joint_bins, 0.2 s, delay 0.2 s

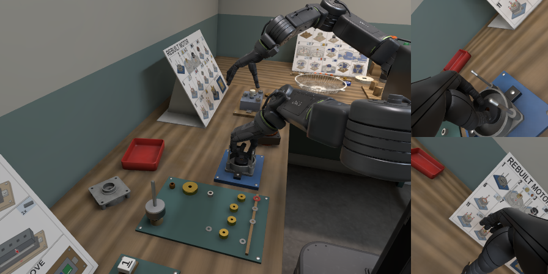R joints 119 39 -110 107 76 -68 72, 554 -122 161, 0 0 -100, 100 0 0, 81, tips 13 -10 103, 18 89 104, 3 90 105, -11 90 102, -24 88 86. L joints 108 48 -115 123 55 -64 82, 502 142 52, 0 0 -100, -100 8 0, 5, tips 13 -27 104, 13 -52 105, 5 -36 62, -8 -34 55, -18 -33 50. Torso joints 640. Base. Camera 433 777 482, 23 -83 -51, -96 -28 2

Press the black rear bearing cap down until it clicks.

128 128 128 128 128 128 128 255 128 128 128 128 128 128 128 128 128 128 128 128 128 128 128 126 128 128 128 126 129 129 5 128 129 128 128 127 128 128 128 128 128 128 128 127 128 128 128 128 128 128
